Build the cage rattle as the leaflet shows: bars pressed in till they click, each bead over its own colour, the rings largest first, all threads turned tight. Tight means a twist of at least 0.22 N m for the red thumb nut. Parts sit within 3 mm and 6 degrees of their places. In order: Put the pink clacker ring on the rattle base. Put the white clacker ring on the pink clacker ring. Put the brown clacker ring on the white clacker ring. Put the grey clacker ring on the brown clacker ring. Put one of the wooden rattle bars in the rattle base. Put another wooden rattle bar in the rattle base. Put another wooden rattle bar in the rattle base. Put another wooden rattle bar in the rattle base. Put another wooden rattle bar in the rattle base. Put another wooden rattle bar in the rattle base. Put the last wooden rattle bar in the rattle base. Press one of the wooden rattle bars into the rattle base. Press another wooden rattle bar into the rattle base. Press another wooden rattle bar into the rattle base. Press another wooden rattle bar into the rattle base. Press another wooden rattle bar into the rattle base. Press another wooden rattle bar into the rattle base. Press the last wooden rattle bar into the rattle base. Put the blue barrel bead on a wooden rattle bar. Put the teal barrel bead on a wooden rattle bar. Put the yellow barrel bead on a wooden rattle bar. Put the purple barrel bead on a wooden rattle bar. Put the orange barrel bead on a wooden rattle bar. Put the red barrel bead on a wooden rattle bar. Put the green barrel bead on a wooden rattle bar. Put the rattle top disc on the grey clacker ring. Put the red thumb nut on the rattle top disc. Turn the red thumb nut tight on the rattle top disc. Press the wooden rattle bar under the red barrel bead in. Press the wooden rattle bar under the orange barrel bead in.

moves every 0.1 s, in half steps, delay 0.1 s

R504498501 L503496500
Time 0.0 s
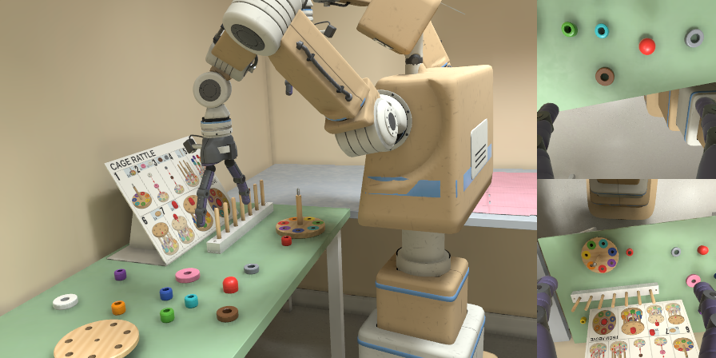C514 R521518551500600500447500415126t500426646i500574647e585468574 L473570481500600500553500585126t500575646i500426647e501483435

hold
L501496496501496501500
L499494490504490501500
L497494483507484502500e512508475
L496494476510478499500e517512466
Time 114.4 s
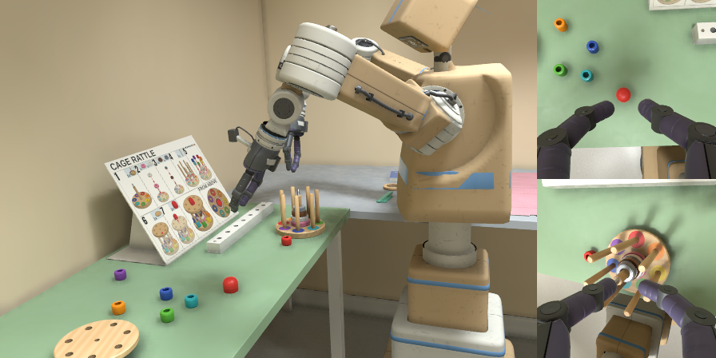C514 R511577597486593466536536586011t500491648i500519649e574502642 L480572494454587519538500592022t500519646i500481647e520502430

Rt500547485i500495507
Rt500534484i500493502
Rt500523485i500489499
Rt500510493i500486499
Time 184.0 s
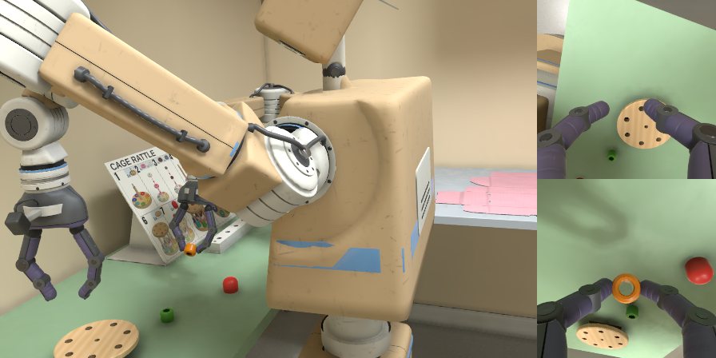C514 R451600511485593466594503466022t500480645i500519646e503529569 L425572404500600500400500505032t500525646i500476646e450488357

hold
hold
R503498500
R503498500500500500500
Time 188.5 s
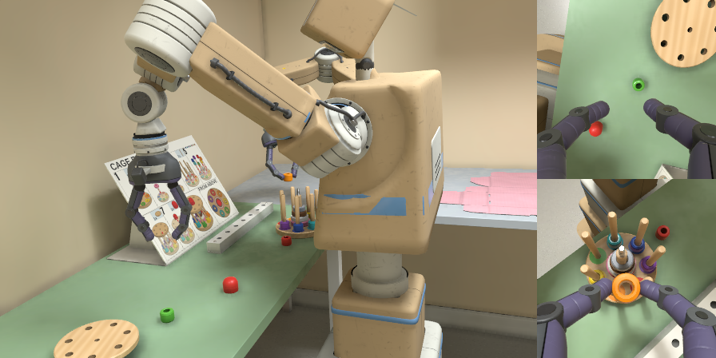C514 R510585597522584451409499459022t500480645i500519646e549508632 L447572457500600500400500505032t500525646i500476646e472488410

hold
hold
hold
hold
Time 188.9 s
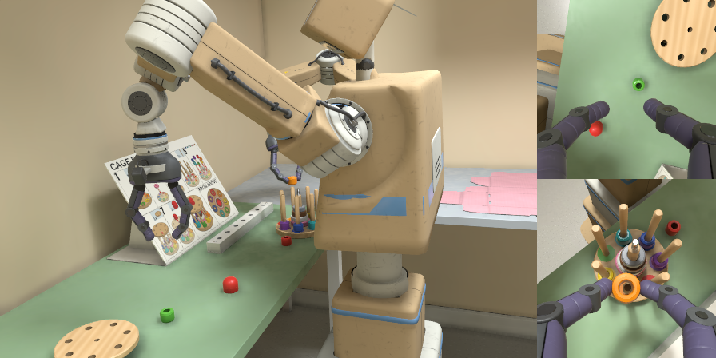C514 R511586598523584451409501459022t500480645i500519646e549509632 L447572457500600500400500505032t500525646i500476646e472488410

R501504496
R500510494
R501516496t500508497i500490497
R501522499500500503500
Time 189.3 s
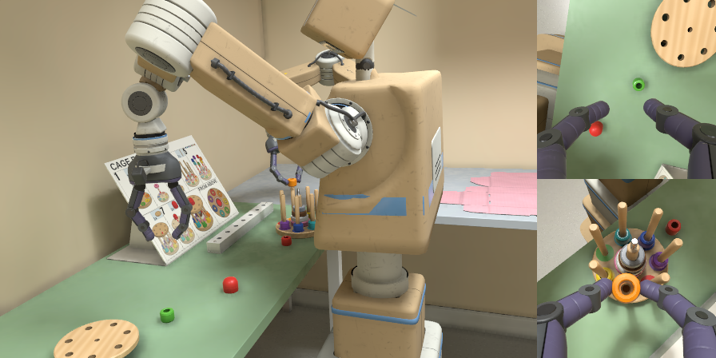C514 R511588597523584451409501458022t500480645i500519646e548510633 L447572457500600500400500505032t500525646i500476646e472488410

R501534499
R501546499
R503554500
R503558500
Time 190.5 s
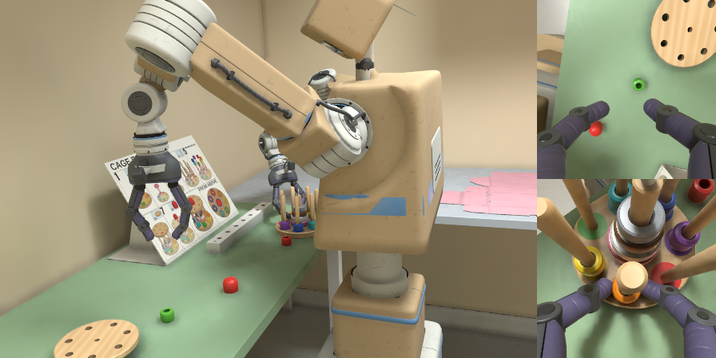C514 R511613597522584451409500458026t500478645i500521646e544524634 L447572457500600500400500505032t500525646i500476646e472488410

hold
Ri500502500
hold
Rt500499501
Ri500501500
hold
R503492500
R501466507
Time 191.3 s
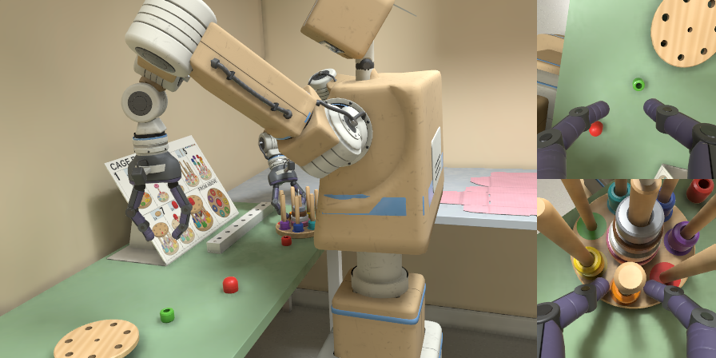C514 R511613597522584451409500458032t500475646i500524646e544524634 L447572457500600500400500505032t500525646i500476646e472488410

R497440517
R494424528
R488424534
R469434519501488501500
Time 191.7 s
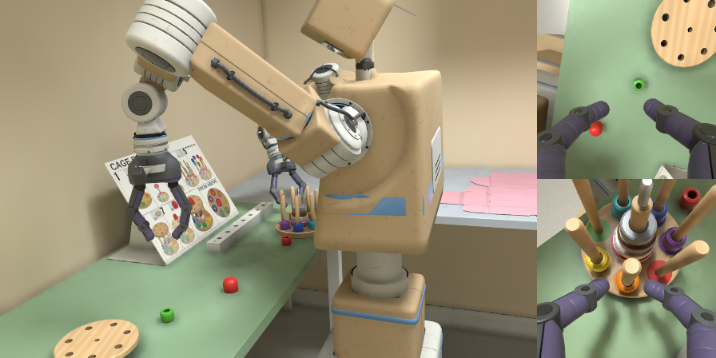C514 R510601602521585451409499459032t500475646i500524646e546516633 L447572457500600500400500505032t500525646i500476646e472488410

R446454496504474504500t500495500i500505500
R426482464508452509500
R415508435511432514500
R423528413512424519500
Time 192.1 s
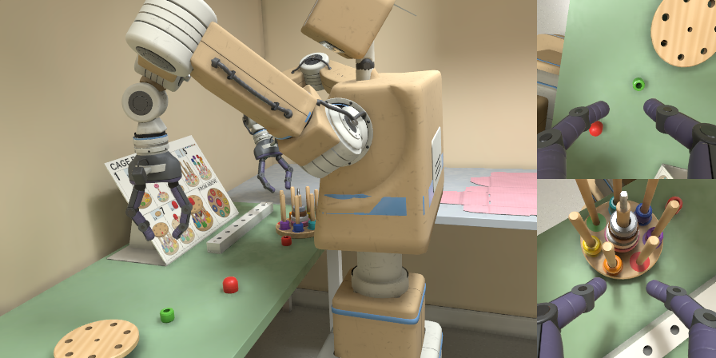C514 R497594600528587460422497437040t500471646i500528646e526511618 L447572457500600500400500505032t500525646i500476646e472488410

R446536402511424517500
R480542391510424513500
R516540390508426509500
R545536395504432504500
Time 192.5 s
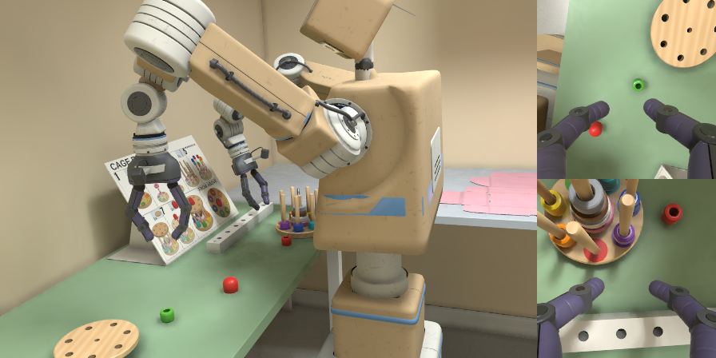C514 R488603579535592485467497406042t500471646i500529646e513512599 L447572457500600500400500505032t500525646i500476646e472488410

R562532403503440500500e475500440
R568524420503452497500
R560518436503464497500
R537510464500480500500
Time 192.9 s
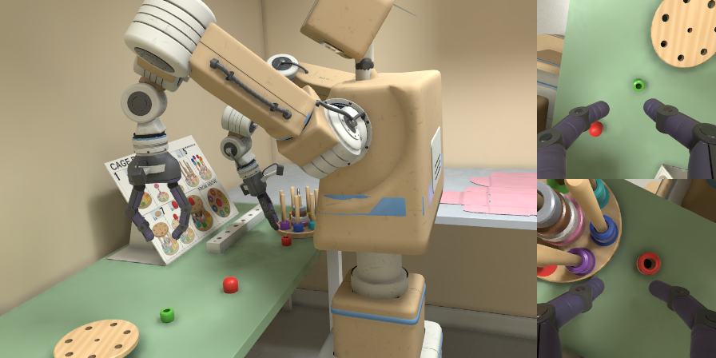C514 R500609561538593503508500400042t500471646i500529646e509512588 L447572457500600500400500505032t500525646i500476646e472488410

R516502487
hold
hold
hold
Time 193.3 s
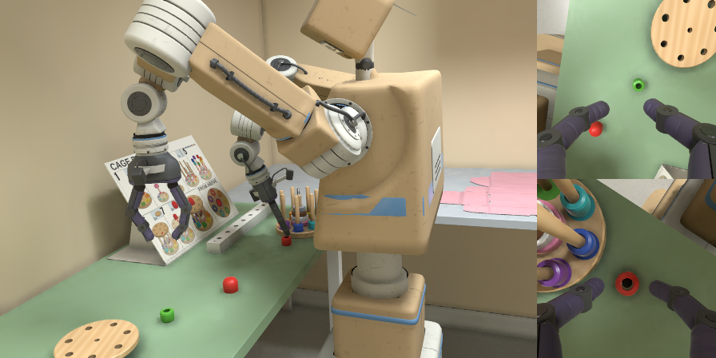C514 R503610558537593505513500401042t500471646i500529646e508512588 L447572457500600500400500505032t500525646i500476646e472488410

hold
R503498503
hold
hold
hold
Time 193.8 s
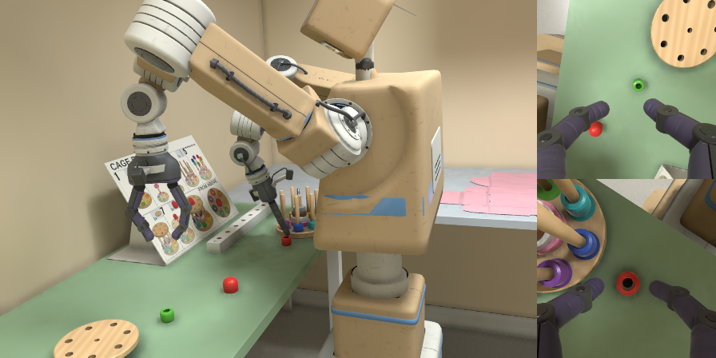C514 R503610558537593505513500401042t500471646i500529646e508512588 L447572457500600500400500505032t500525646i500476646e472488410

R504512499
R503528497
R503534497
R503532500
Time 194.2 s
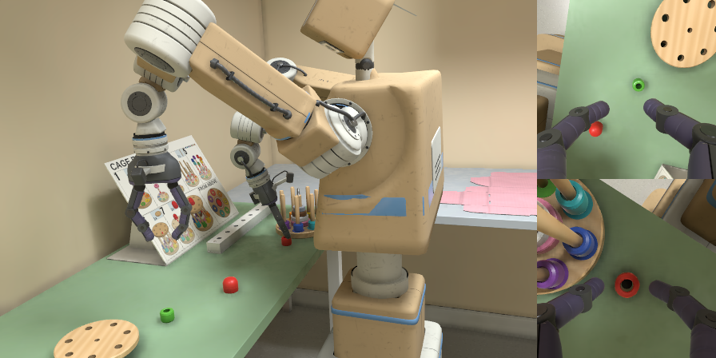C514 R503614557538593505513500401042t500471646i500529646e507516587 L447572457500600500400500505032t500525646i500476646e472488410

R504518501
R503504500
hold
hold
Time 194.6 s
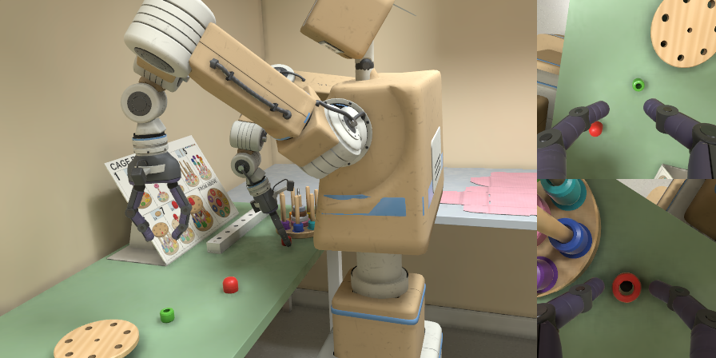C514 R503617557537593505513500401042t500471646i500529646e507518587 L447572457500600500400500505032t500525646i500476646e472488410

Rt500506500i500494500
Rt500512500i500488500
Rt500511500i500488500
Rt500503499i500496499
Rt500505498i500492497
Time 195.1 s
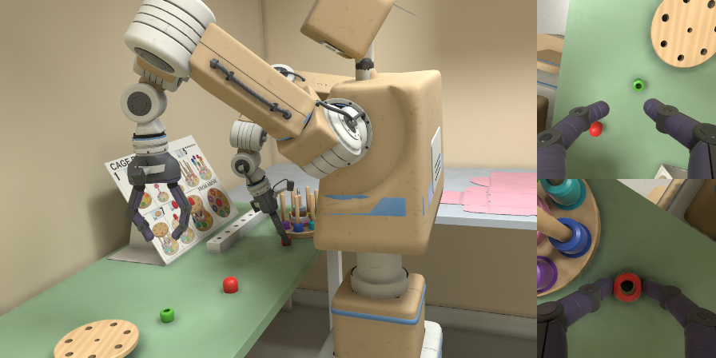C514 R503617557537593505513500401024t500480647i500521647e507518587 L447572457500600500400500505032t500525646i500476646e472488410

Rt500509496i500487495
R503492503i500488496
R503460503
R503422503t500508498i500488496
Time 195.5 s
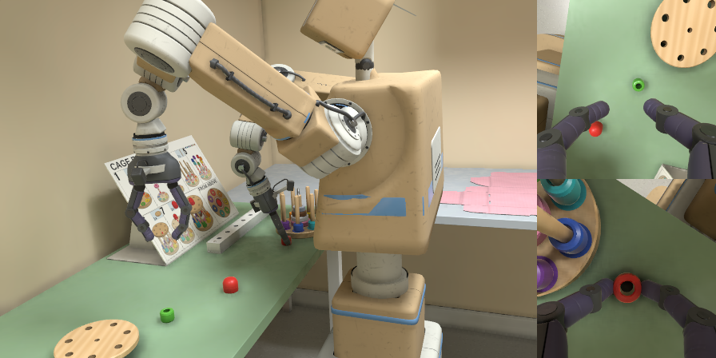C514 R503616558537593505513500401022t500481645i500520646e507516587 L447572457500600500400500505032t500525646i500476646e472488410

R504392513
R502382528501504499500
R501386552500520497500e549424536
R500398575500540497500
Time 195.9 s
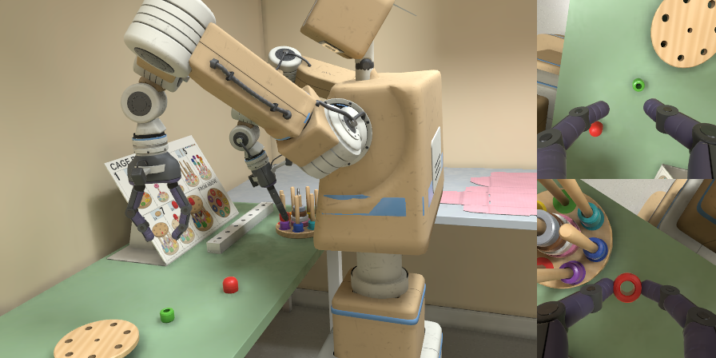C514 R503595561537593504511500401022t500481646i500520646e515500593 L447572457500600500400500505032t500525646i500476646e472488410

R501426602500556497500e561456569
R500456617499562499500e560474570
R501496605499550499500
R502524579501532499500
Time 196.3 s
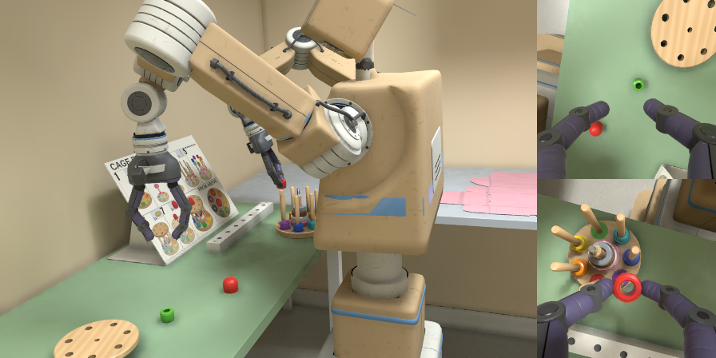C514 R502582582536593489472499404022t500481646i500520646e528495608 L447572457500600500400500505032t500525646i500476646e472489410

R502524542501514499500
hold
hold
R504498499503500500500
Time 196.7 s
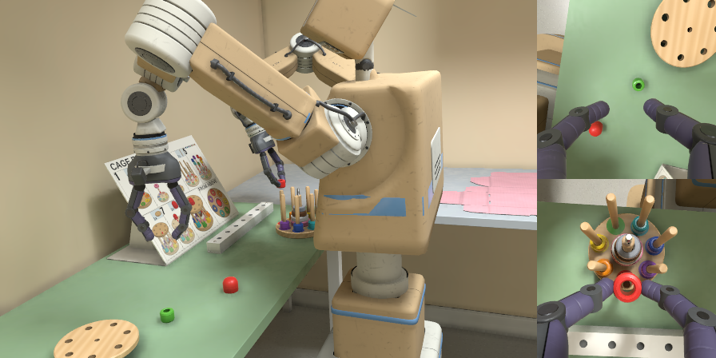C514 R502586590536592485463499407022t500481646i500520646e528497611 L447572457500600500400500505032t500525646i500476646e472489409

R503498500
hold
R503506500
R503514500
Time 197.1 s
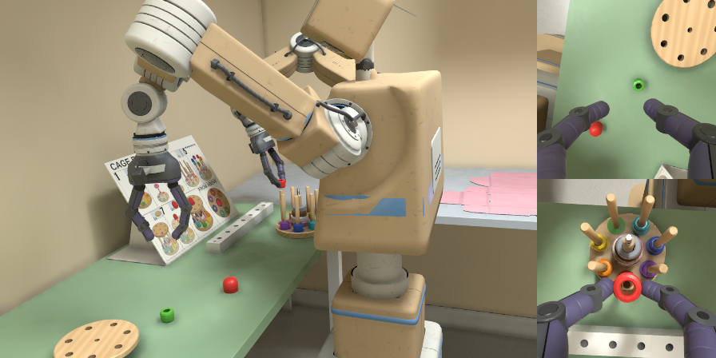C514 R502586590536592486463501407022t500481646i500520646e528497611 L447572457500600500400500505032t500525646i500476646e472489410

R503518500
R503520500
R503534500
R503548500
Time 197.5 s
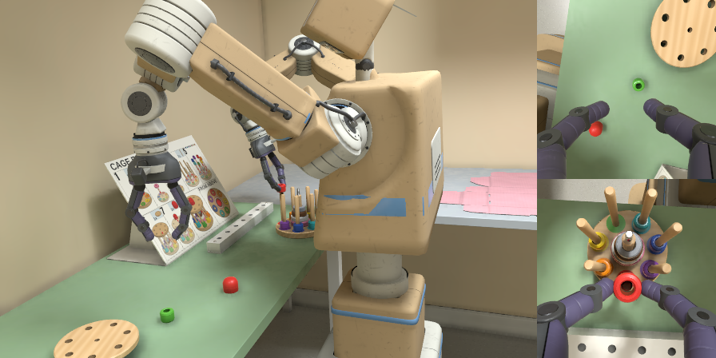C514 R502590590536592486463501407022t500481646i500520646e526501612 L447572457500600500400500505032t500525646i500476646e472488410

R503556500
R503558500
R503560500e484550510
R503558500
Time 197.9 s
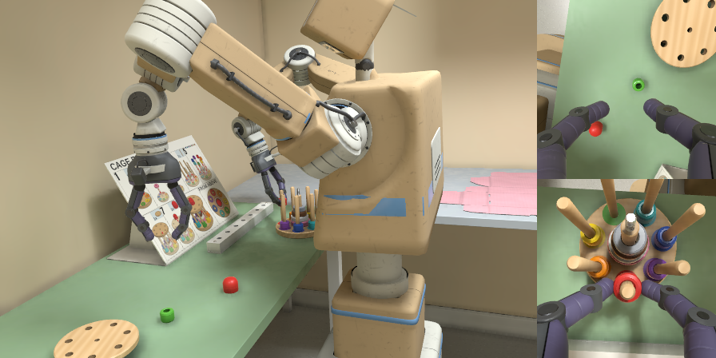C514 R502603590536592486463501407022t500481646i500520646e523510613 L447572457500600500400500505032t500525646i500476646e472489410

R503550500
R500534500t500506498i500491497
R503518500t500502499i500497499
Rt500499500i500501500
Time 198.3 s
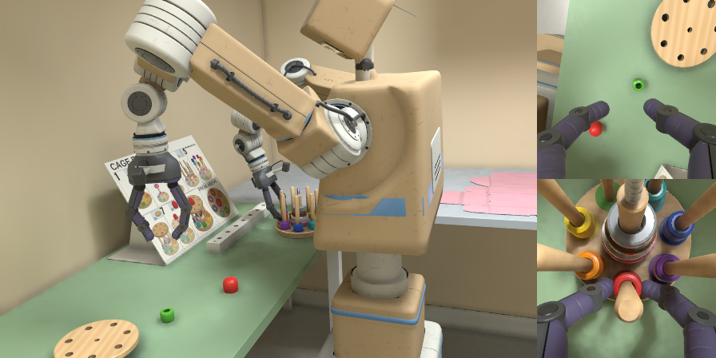C514 R502613590536592486463501407023t500481646i500520646e521516614 L447572457500600500400500505032t500525646i500476646e472489409

R503498500t500497500i500503500
Rt500497500i500503500
hold
Rt500497500i500501500
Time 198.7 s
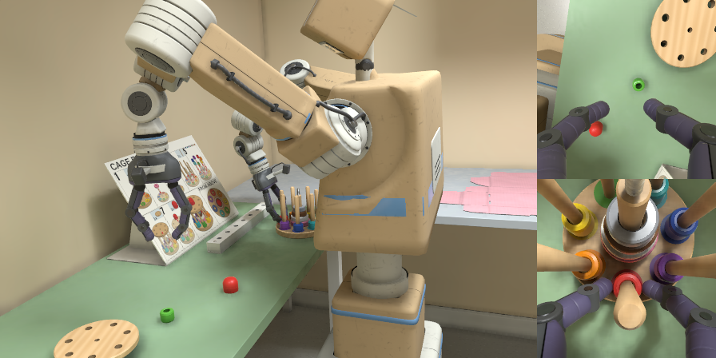C514 R502613590536592486463501407030t500477646i500524646e521516614 L447572457500600500400500505032t500525646i500476646e472489410

hold
hold
Ri500501500
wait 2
R493468504
R482440507499496501500
